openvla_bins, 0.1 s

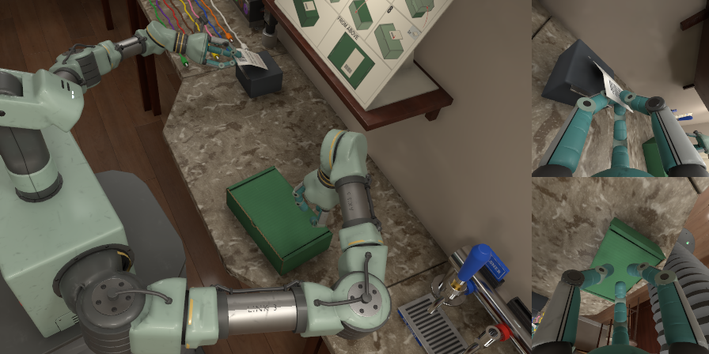R 106 75 1129, -16 51 85, -82 41 -40, 23, tips 0 -20 147, 17 10 147, -17 10 146. L -89 -360 1515, 96 18 20, 27 -60 -75, 0, tips 0 7 147, 5 -5 146, -6 -4 146. Base. Camera 1075, 7 -63 -77

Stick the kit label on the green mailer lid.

129 124 123 128 128 128 43 128 128 128 128 128 128 128 128 128 128 123 123 128 128 128 0 128 128 128 128 128 128 128 128 128 128 128 128
